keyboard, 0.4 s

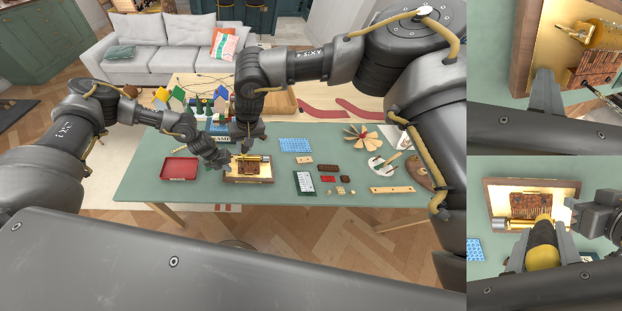R 41 454 359, 0 100 0, -97 0 -23, 29. L -21 617 365, 48 88 -1, 88 -48 -3, 0. Base. Head 10 54. Camera 671, 0 81 58, 100 0 0

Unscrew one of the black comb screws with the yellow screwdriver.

R> f1 s1 e51 x29
